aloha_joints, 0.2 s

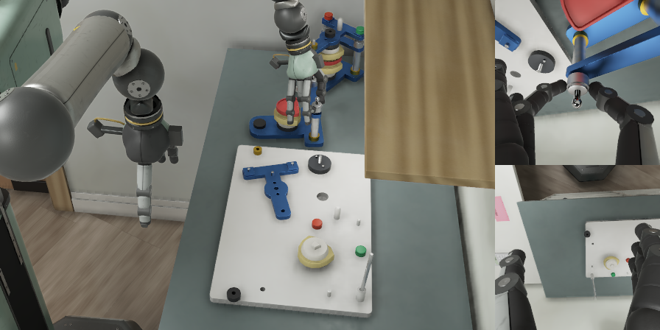R joints 131 37 -104 139 -72 30 103, 351 -133 379, 0 0 -100, 0 100 0, 126, tips 0 -75 145, 23 74 147, 0 74 147, -23 74 147. L joints 79 60 -97 77 -51 4 -13, 635 416 135, 32 -21 -92, 50 86 -2, 25, tips 0 22 145, 23 -86 142, 0 -20 146, -23 -77 145. Torso joints 895. Base. Camera 585 -939 1223, -6 72 -70, 100 9 0
[1.376, 1.053, -1.686, 1.342, -0.892, 0.076, -0.224, 0.20, 0.000, 0.022, 0.145, 0.023, -0.086, 0.142, 0.000, -0.020, 0.146, -0.023, -0.077, 0.145, 2.292, 0.640, -1.823, 2.421, -1.255, 0.518, 1.792, 1.00, 0.000, -0.075, 0.145, 0.023, 0.074, 0.147, 0.000, 0.074, 0.147, -0.023, 0.074, 0.147, 0.895, 0.000, 0.000, 0.000]

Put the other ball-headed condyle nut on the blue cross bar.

[1.375, 1.053, -1.686, 1.342, -0.891, 0.076, -0.224, 0.28, 0.000, 0.029, 0.145, 0.023, -0.091, 0.139, 0.000, -0.027, 0.146, -0.023, -0.086, 0.141, 2.292, 0.640, -1.823, 2.421, -1.255, 0.518, 1.792, 1.00, 0.000, -0.075, 0.145, 0.023, 0.074, 0.147, 0.000, 0.074, 0.147, -0.023, 0.074, 0.147, 0.895, 0.000, 0.000, 0.000]
